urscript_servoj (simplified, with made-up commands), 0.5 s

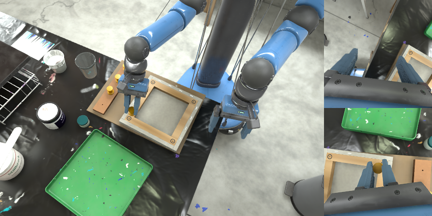R joints 32 3 99 13 -73 153, 509 -424 91, 51 -6 -86, -10 -100 1, 22. L joints -35 30 76 -7 -88 -150, 580 -104 161, 32 -7 -95, -9 -100 4, 94. Torso joints 818. Camera 867 -315 836, -45 0 -89, -9 99 4
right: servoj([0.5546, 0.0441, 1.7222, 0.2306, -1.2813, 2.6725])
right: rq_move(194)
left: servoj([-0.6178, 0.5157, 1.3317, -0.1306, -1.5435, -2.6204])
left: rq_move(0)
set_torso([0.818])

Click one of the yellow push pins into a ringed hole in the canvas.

right: servoj([0.2860, 0.0387, 1.7251, 0.1987, -1.2623, 2.7485])
right: rq_move(255)
